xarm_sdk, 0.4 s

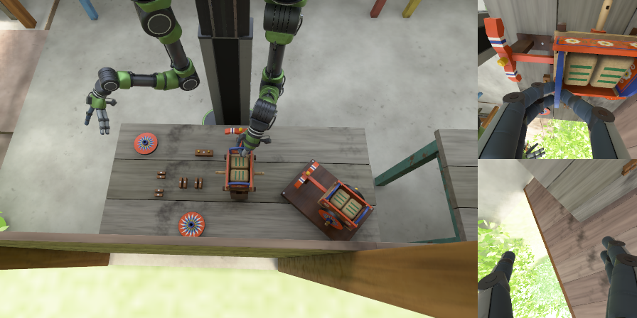R 333 -577 202, 78 -20 -59, 46 83 32, 126, tips 0 -75 146, 12 74 147, -12 74 147. L 431 82 225, -5 -37 -93, 100 -3 -4, 3, tips 0 11 145, 12 -10 146, -12 -9 147. Base. Camera 882 108 1302, -35 -3 -94, -3 100 -2
right.set_servo_cartesian([333.1, -576.8, 202.4, 151.3, 47.9, 129.0])
right.set_gripper_position(850)
right.move_thumb(0.0, -74.8, 145.8)
right.move_index(11.5, 74.1, 146.5)
right.move_middle(-11.5, 73.9, 146.7)
left.set_servo_cartesian([430.6, 81.8, 224.7, -177.7, 22.0, 89.0])
left.set_gripper_position(19)
left.move_thumb(0.0, 10.6, 144.8)
left.move_index(11.5, -9.5, 146.1)
left.move_middle(-11.5, -9.1, 146.7)
base.move(0.0, 0.0, 0.0)

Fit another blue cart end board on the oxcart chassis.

right.move_index(11.5, 74.2, 146.4)
right.move_middle(-11.5, 73.6, 146.7)
left.set_servo_cartesian([430.6, 81.5, 212.2, -177.7, 22.0, 89.0])
left.set_gripper_position(0)
left.move_thumb(0.0, -0.6, 140.1)
left.move_index(11.5, 0.3, 141.6)
left.move_middle(-11.5, 1.0, 142.5)
base.move(-0.1, -0.2, 0.0)
